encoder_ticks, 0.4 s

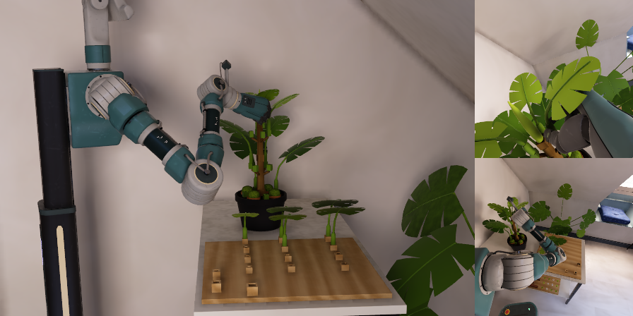R joints 38 34 -26 134 21 -89 105, 544 -75 374, 52 65 -55, 78 -62 1, 2, tips 15 34 124, 16 57 125, 7 45 63, -10 42 56, -22 42 51. Torso joints 738. Base. Camera -196 -1810 594, 35 92 -19, 93 -36 -2
2481,2431,1753,3572,2290,1031,3238,2,15,34,124,16,57,125,7,45,63,-10,42,56,-22,42,51,738,0,0,2048

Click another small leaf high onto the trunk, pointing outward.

2486,2416,1755,3569,2299,985,3261,0,17,51,118,19,40,119,6,45,63,-10,42,56,-21,41,51,738,0,0,2048
